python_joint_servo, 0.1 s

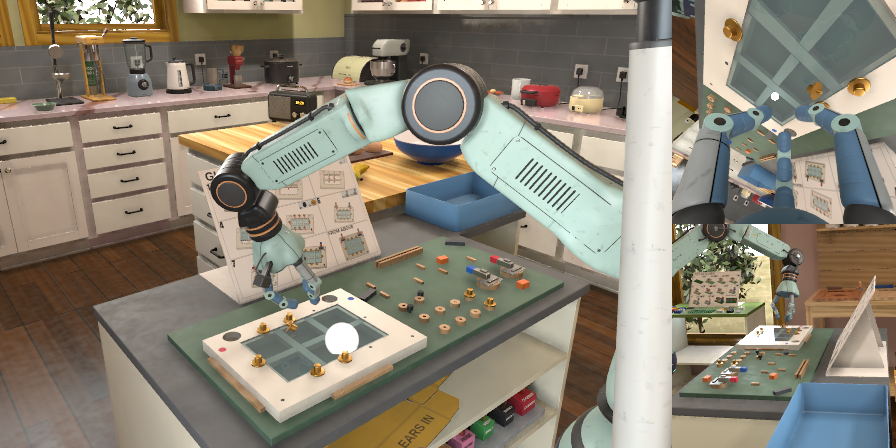R joints -29 42 71 -22 79 30, 496 193 109, -11 -42 -90, 98 9 -16, 32, tips 0 -24 146, 20 12 147, -21 12 147. Torso joints 274. Base. Camera -227 728 586, 71 -60 -35, -64 -77 0
arm.servo_j([-0.509, 0.730, 1.246, -0.390, 1.384, 0.527])
arm.gripper.move(0.032)
arm.move_thumb(0.000, -0.024, 0.146)
arm.move_index(0.020, 0.012, 0.147)
arm.move_middle(-0.021, 0.012, 0.147)
torso.move(0.274)
base.move(0.000, 0.000, 0.000)

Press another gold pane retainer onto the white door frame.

arm.servo_j([-0.496, 0.679, 1.335, -0.363, 1.258, 0.382])
